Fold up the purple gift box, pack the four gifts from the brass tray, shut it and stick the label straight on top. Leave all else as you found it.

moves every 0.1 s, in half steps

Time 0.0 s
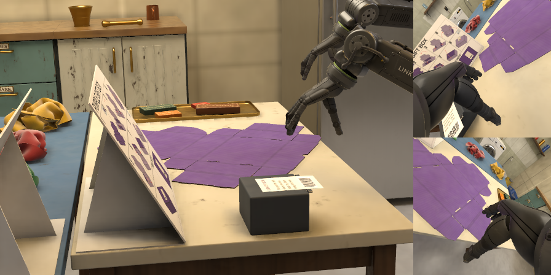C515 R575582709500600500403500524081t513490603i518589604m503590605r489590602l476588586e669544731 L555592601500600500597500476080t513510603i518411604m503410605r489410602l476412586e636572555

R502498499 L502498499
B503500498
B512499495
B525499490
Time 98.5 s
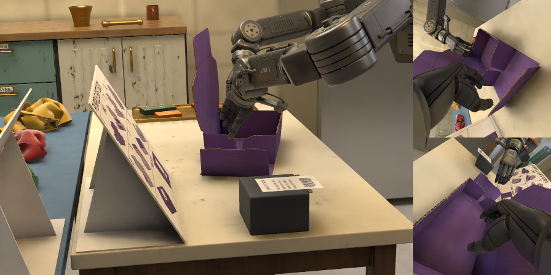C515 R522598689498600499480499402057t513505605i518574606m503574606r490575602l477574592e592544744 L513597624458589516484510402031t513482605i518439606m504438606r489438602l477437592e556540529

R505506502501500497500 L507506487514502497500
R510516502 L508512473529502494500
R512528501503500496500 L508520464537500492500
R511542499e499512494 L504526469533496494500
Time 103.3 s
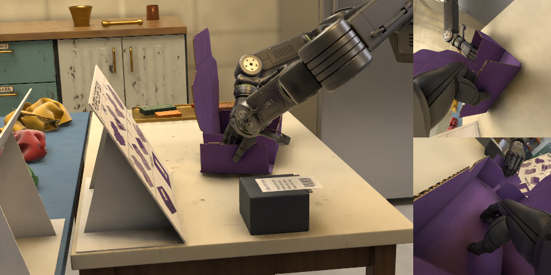C515 R524621690500600499480499402057t513504604i518574605m504574605r490575602l477574592e591555737 L515611625461588526483521404000t513469604i517459605m504458604r490459603l476460592e553542532

Rm499504502 L505458527471498506500
Rt501501501 L503450532473496505500
L504446538478498505500
L505446545482498505500
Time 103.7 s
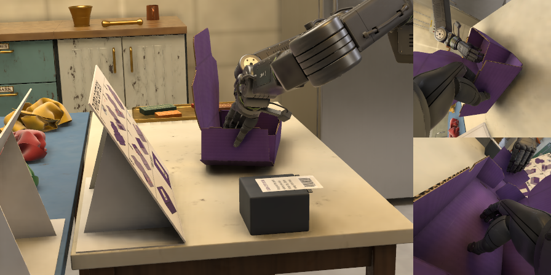C515 R524621689500600499480499402057t512504605i518575605m503574605r490575602l477574592e591555737 L516603630458590512483505402000t513469604i517459605m504458604r490459603l476459592e550541535

L507450548484498504500i499514493
L508454554484498504500
Rt501502500i500498500m500501500l499502500 L508460559486498503500
Rt501507500i500496500m500498500 L511468564488500502500
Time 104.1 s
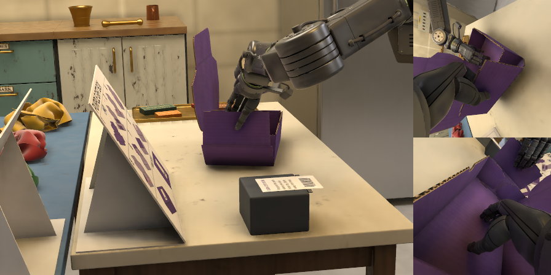C515 R524621689500600500480500402057t512505605i518574605m503574605r490575602l477575592e591555737 L517596638456590503484496401000t513469605i518460605m504458604r490459603l476458592e544543541

Rt501509500i500495500 L512476566489500501500t502477490i498510495m500502499r501505497l501502499
L511484569491500500500t500492498i499503499m500501500r500502499l500501500
Rt500507500i500497500 L511490564492498502500t501500500i501499500m500499500r500499500l501500500
Rt500505500m500499500 L507494544496498502500t501500500i502498500m500498500r500499500l500499500
